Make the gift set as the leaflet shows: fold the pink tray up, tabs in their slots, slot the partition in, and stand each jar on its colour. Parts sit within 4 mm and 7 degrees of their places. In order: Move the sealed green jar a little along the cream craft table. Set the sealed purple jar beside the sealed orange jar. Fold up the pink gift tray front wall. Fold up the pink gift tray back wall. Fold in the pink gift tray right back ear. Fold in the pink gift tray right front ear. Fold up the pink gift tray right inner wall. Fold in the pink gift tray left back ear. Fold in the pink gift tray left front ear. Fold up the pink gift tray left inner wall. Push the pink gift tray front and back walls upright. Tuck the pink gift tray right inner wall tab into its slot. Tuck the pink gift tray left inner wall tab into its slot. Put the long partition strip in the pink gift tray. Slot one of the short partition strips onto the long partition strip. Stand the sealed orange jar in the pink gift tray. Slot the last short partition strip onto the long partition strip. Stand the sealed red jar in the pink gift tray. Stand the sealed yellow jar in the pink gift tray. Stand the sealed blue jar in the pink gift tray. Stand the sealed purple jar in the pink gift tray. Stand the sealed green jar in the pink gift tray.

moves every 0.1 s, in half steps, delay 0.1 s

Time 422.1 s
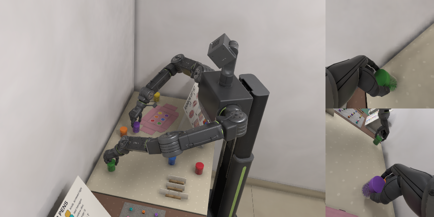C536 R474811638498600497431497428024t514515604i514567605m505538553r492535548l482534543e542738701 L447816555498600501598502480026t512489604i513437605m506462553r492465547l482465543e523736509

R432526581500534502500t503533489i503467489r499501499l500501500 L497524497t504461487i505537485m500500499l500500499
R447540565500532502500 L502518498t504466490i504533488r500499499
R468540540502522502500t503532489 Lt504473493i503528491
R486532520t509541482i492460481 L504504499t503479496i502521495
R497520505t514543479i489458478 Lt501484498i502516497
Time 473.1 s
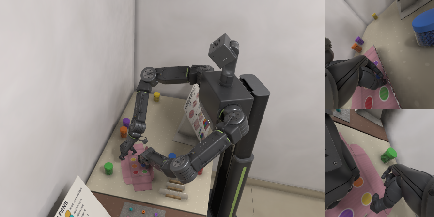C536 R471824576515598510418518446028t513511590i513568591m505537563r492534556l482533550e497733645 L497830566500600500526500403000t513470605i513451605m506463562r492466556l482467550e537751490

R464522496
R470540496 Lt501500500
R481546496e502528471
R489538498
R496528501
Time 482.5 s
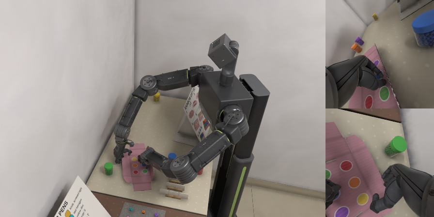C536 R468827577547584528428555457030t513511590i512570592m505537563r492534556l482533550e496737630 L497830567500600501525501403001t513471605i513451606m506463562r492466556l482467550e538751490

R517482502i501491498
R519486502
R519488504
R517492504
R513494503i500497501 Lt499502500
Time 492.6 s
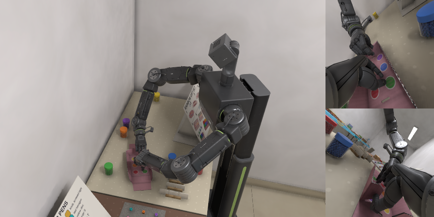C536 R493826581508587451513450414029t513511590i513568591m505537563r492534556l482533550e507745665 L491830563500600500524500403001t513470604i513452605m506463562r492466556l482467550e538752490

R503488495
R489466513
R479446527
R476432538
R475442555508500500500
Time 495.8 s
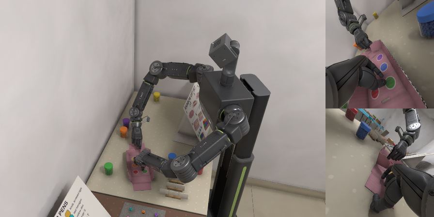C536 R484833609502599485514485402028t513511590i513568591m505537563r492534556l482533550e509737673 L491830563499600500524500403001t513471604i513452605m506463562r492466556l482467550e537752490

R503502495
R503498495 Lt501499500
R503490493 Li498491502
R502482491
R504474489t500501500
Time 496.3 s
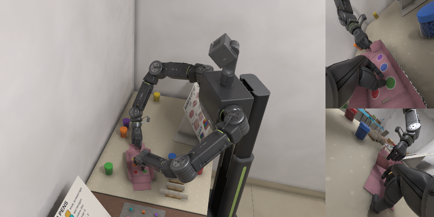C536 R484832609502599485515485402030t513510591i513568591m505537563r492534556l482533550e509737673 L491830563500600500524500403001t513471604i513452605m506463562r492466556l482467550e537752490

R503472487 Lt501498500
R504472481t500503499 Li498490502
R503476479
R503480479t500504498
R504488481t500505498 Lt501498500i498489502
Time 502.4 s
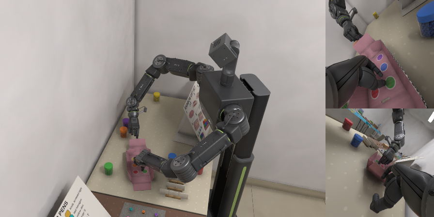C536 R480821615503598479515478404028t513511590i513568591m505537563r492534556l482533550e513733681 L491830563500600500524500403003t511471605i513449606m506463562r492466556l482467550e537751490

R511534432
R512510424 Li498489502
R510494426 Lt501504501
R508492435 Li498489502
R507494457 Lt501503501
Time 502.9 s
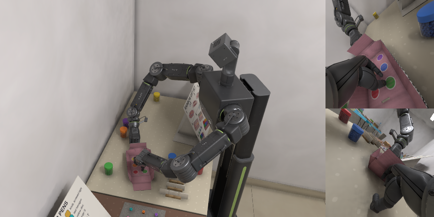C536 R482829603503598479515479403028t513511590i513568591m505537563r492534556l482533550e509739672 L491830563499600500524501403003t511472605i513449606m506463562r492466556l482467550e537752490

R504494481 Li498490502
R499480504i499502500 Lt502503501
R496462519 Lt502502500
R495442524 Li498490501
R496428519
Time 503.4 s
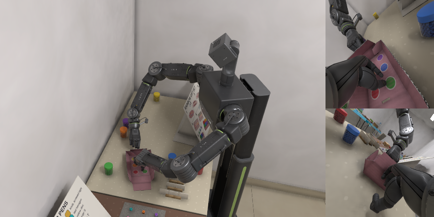C536 R482826599503598479515479403028t513511590i513567591m505537563r492534556l482533550e508737672 L491830563499600501524501403003t512472605i513450606m506463562r492466556l482467550e538752490

R498418511 Lt502500501
R501418504 Lt502500501
R500440502 Lt502500501i498491502
R500466500 Li498492501
Lt503500500i499493501
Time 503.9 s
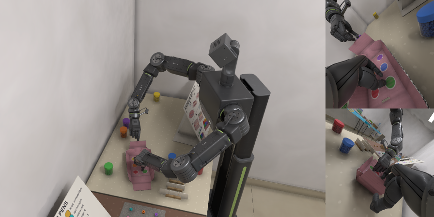C536 R482810601502598479515479403028t513511590i513568591m505537563r492534556l482533550e510725678 L491830563499600500524501403003t512471605i513449606m506463562r492466556l482467550e537752490

Li499493501
Li499494501
Li499495501
hold
Lt503499500
R505500485506502501500t501505500i501494500 L503506497t503506500i498488501
R515500456516506500500t501511500i501489500 L503480497t503509500i498486500
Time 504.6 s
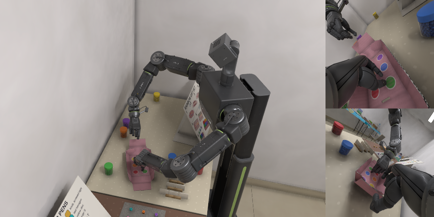C536 R482808602503598479515479403028t513511590i513568591m505537563r492534556l482533550e510725678 L491830563500600500524500403003t512472605i513449606m506463562r492466556l482467550e537752490

R523502429525510503500t501511500i501488500 L501452487t503510500i498486500
R530502415530512504500t501508500i502488500 L500426471t500505500i499493500
R530508415528512504500i501495500 L498416453502500500500t498500500i501504500
R527518420521508503500t501503500i501495500 L493418442504502501500t498498500i501507500
R518524436t500506500i500496500 L478430446513504501500t498506500i501498500
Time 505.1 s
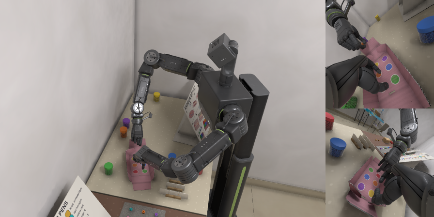C536 R487810586500600498507498400008t515524591i515553592m505537563r492534556l482533550e499712657 L490817556500600501524501403015t514479605i512440606m506463562r492466556l482467550e540744482

R510518461504502501500t499498499i500496499m500500499r500500499 L461450455523504503500t499510500i500493500
Rt500507496i502488494m500500498r500500498l500500498 L448470471534506505500
Rt500501500i500499500m501500500r500500499l500500499 L442484480541506507500
Rm500500501l500500501 L442492487543506509500
Rt500500502r500500501l500500501 L442498488543506509500
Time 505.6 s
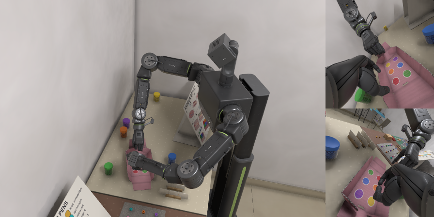C536 R488813581500600500506500400000t515529589i516546590m506537562r492533555l482533549e497712650 L481810550497598520520520404028t512489605i512433606m506463562r492466556l482467550e544748480

Rt501505498i501495498m500500499r500501500l500500499 L444500488541506509500e485548551
Rt500501500i500501500m499500500r500500501l501500500 L446500490539506508500
Rm500500501l500500501 L455500492532504507500
Rm500500501l500500501 L472498496522502505500
L489500498
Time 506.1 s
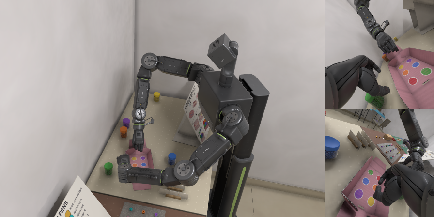C536 R488813581500600500506500400000t515530590i516548591m505537563r492534556l482533550e497712650 L469809548493588547514547413029t512489605i512433606m506463562r492466556l482467550e541758490

L498500500
L500498500500500502500
hold
hold
L502500502
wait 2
R504498499 L504498501
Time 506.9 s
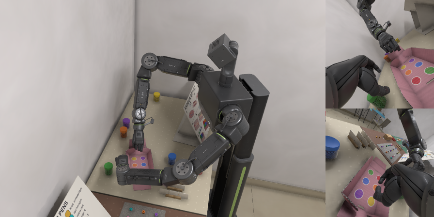C536 R488813581500600500506500400001t515529590i515549591m505537563r492533556l482533550e497712650 L468809548492587549513550414029t512489605i512433606m506463562r492466556l482467550e540759493

L504500501
L504500501
hold
R502498502
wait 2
Li500499500
Lt500505500i500493500
Lt500513501i500486500
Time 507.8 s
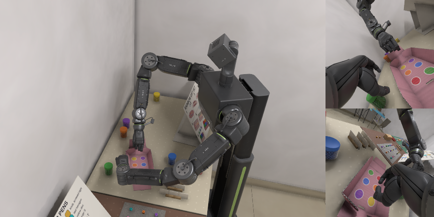C536 R488812581500600500507500400001t515529590i515549591m505537563r492533556l482533550e497712650 L468809549492587549513550414031t512490605i512431606m506463562r492466556l482467550e540759492

Lt500518499i500482498
Lt501516498i501486498
Li501492498
Lt500505499
hold
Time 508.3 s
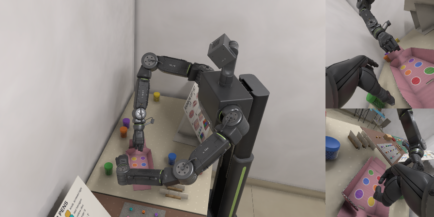C536 R488813581500600500506500400001t515529590i515549591m505537563r492533556l482533550e497712650 L468809549492587549513550414060t513510603i513412604m506463562r492466556l482467550e540759492

hold
R503532495 L502502502t500494501i500505500
R504566491 L502506502t500490500i500511493
R504590491 L502510500t500488496i500511491
R503590497 L502512500t500490494i500508488
R502572502 L502512500i500504492
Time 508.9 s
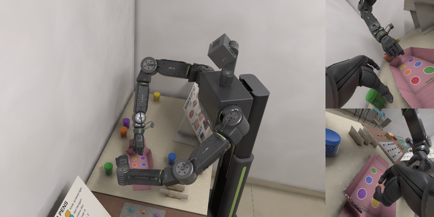C536 R488823580501600500507500400001t515529590i515549591m505537563r492533556l482533550e496724648 L468811549492587549513550414041t512499602i513427599m506463562r492466556l482467550e540760494

R503554503 L504510501i500503494
R502536502 L504510501t500503491i500503497
R502528500 L504510501t499499488
R502520500 L502512500
R502516502 L502510500t500497495
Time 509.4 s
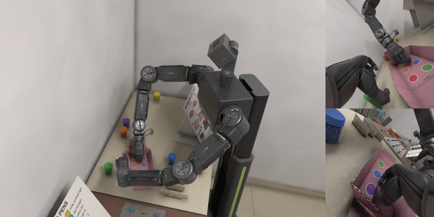C536 R488833580500600500507500400001t515529590i515549591m505537563r492533556l482533550e497731648 L468813549492587549513550414034t513494596i513432592m506463562r492466556l482467550e540760495

R502512502 L502506500t500497498
R502514502 Lt500496500i500505499r500500499l501500500
R502514502 Lt500501500i500501500r499500500
R502514502t500505499i500497500m500500498r500500498l500500499 Lt500497499i500504499
Rt501510497i501493498m500500497l501500498 Lt500500498i500498500
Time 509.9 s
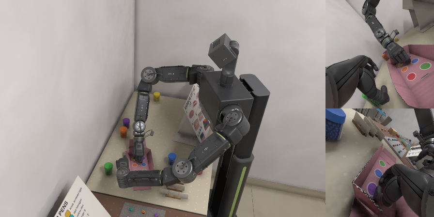C536 R488834580500600499506499400001t514529589i516549590m505537563r492533556l482533550e497733648 L469815549492587549513550414029t513490592i513434591m506463562r491466555l482467550e540761496

Rt502514494i502489495r500500497 Lt500499499
Rm500500497l501500498 Lr501500500
Rt501505498i501494499m500500497r500500498l500500498
Rt500503500i500496501r500500498l500500498
Rt500501501i500498502m500500497r500500498l500500498
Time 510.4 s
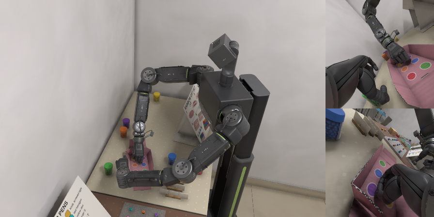C536 R488835579500600499506499400000t515536587i517545588m505537558r492533552l482533547e497733648 L469815548492587549513550414028t513489591i513433591m506463562r492466555l482467550e540761496

Rt500499501i499499502r500500498 L500498502
Rt500498501i499500502m500500497r500500498l500501498
Rt500497502i499501503m500501498r500501498
Rt500497502i499502503m500501500r500501499
Rt500496502m500500502r500501501l500500501 L500498502
Ri499503503m500499503r500501502l500500502
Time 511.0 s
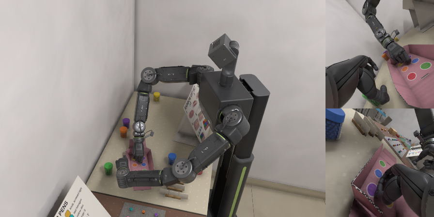C536 R488834579500600499506499400000t515535587i516545588m505538555r492534549l482534545e497733648 L468815548492587549513550414028t513489591i513433591m506463562r492466555l482467550e539761496

Rm500499503r500500502
R501512506t500496503m500500503r500500502l500499502 L500514502
R501514506m500500503r500500502 L498542502
Rl501499502 L509558504
Rt500497503 L526552504
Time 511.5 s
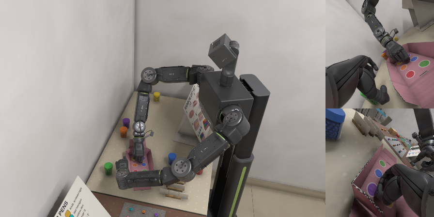C536 R488834580500600499507499400000t515534587i516546588m505536559r492534553l482533548e497734648 L468820549492586550513550415028t513489591i513433591m506463562r492466555l482467550e538763501

Ri499502503 L543532507
Rt500498502i499501503m500500499r500500499l500501499 L556510510e545514445
R503514503t500499502i500500503m500500498r500500498 L559500517e545510443
Rm500500497l500500498 L556502530e538510459
Rr500500498l500500498 L543510544e523514485
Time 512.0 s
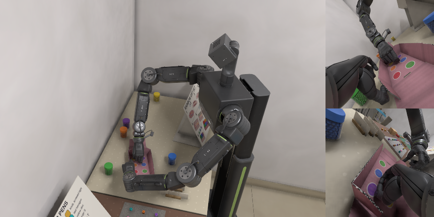C536 R488834579500600499506499400000t515534587i516545588m505536558r492535552l482534547e497734648 L477823551492587549513550414028t512489591i513433591m506463562r492466555l482467550e545766495

Rm500500498r500500498 L527514555
Rt500499502i499501503m500501499l500501499 L505514558
Rt500498502 L484512557
Ri499502503m500500501r500500501 L475506545
Rl500500501 L481504527
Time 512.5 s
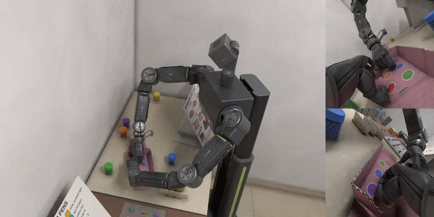C536 R488834579500600499506499400000t515534587i516545588m506537556r492534550l482534545e497734648 L479826563492587549513550414028t513489591i513433591m506463562r492466555l482467550e545769498

Rm500500502 L495490507
Ri499501503m500500501 L511468487t499500499
Rt500499502 L521446473t500500499
Ri499500503m500500499r499501499l500500499 L524430462e521466428
Rm500500498 L539438465
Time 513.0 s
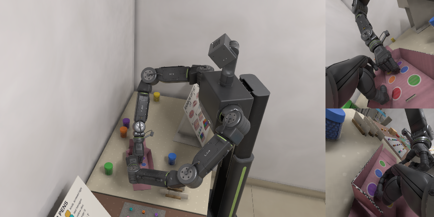C536 R488835579500600499506499400000t515534587i516545588m506537558r492534551l482534546e497734648 L480821561492587549513550414028t513489590i513433591m506463562r492466555l482467550e546767494

Rr500501498 L566460473
Rr500500499 L591484486
Ri499501503 L606498490t500501500
Rt500499502 L609504492e569494443
Rr500500501 L609506492e566492448
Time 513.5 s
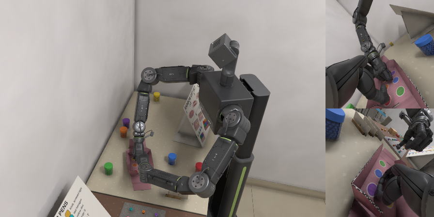C536 R488834579500600499506499400000t515534587i516545588m506537556r491535549l482534545e497734648 L496814556491587549513550414028t513489590i513433591m506463562r492466555l482467550e557763479

Rm500500501 L591522494
Rt500498502i499502503 L563546498
Rl501500501 L522556497
L485548495
L460526495
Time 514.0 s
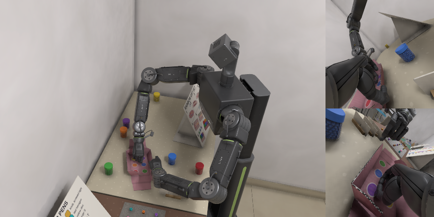C536 R488834579500600499506499400000t515534587i516545588m506537557r492535550l482534546e497734648 L510821555492587549513550414029t513489590i513433591m506463562r492466555l482467550e568765473

L446506496
L441500503
L442504515e453504535
L450510532
L463514545
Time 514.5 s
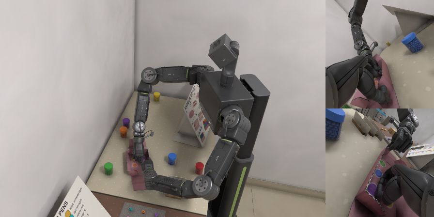C536 R488835579500600499506499400000t515534587i516545588m506537557r492535550l482534546e497734648 L499824555492586550513550414029t513489591i513433591m506463562r492466555l482467550e562767480

Rt500499502i499501503 L482514555
Rl500500499 L503512559t500499500
L513508548t500499500
L513504530t500499500
Rm500500499 L504488507
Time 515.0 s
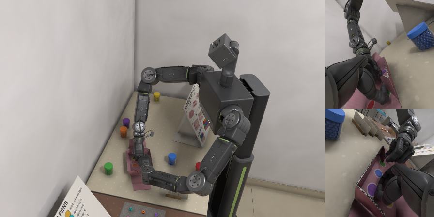C536 R488835579500600499506499400000t515534587i516545588m506537557r492535550l482534545e497734648 L497826566492587549513550414028t513489591i513433591m506463562r492466555l482467550e557770487

L493468487
L487446470e495466468
L489432459t500501500e497456458
L494438444493500497500
L497464425481500496500
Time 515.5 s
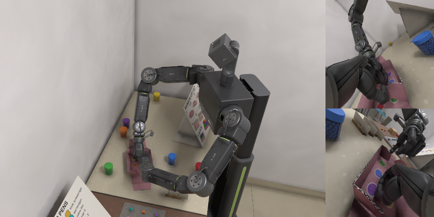C536 R488835579500600499506499400000t515534587i516545588m506537556r492535550l482534545e497734648 L495816560492587548513549414029t513489591i513433591m506463562r492466555l482467550e556764480

L502488407468500495500
L504504399462500494500
L504516399460500495500e500446463
L503530405462500494500
Rm500500501 L501552424468502495500
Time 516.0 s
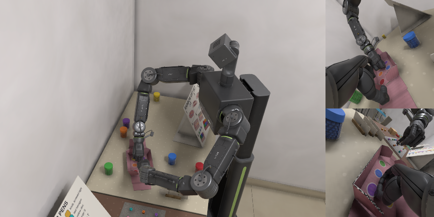C536 R488835579500600499506499400000t515534587i516545588m506537556r492535550l482534545e497734648 L496817541495596528515528405029t513489591i513433591m506463562r492466555l482467550e558754472

L501572449478500495500
L501572475
L502552489494500499500
L502526498
L500508500
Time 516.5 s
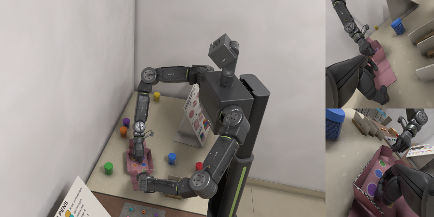C536 R488835579500600499506499400000t515534587i516545588m506537557r492535550l482534545e497734648 L497829532498599516515516402029t513489591i513433591m506463562r492466555l482467550e557755473

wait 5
L498500502
hold
hold
hold
L502510500
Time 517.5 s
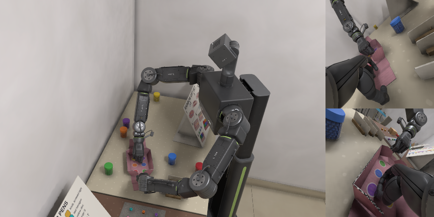C536 R488835579500600499506499400000t515534587i516545588m506537557r492535550l482534545e497734648 L496830532497599515515516402029t513489591i513433591m506463562r492466555l482467550e557756474

L502520500
L502524500
L500520502
hold
L500506502
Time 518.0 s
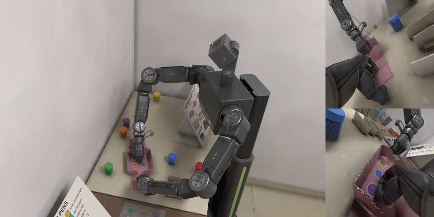C536 R488835579500600499506499400000t515534587i516545588m506537557r492535550l482534545e497734648 L496833532497599516515516402029t513489590i513433591m506463562r492466555l482467550e557758475

L500506508
L499506513
L498506519
L499506521e488500509
L500504516
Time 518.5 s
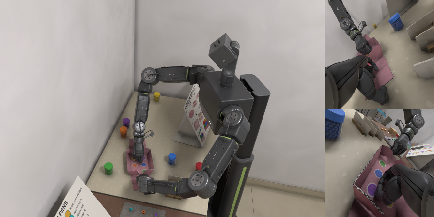C536 R488835579500600499506499400000t515534587i516545588m506537557r492535550l482534545e497734648 L496833533497599515515515402029t513489590i513433591m506463562r492466555l482467550e556758476

hold
L502502508
L501498506t501498500
L500490508
L500482510
L499474513
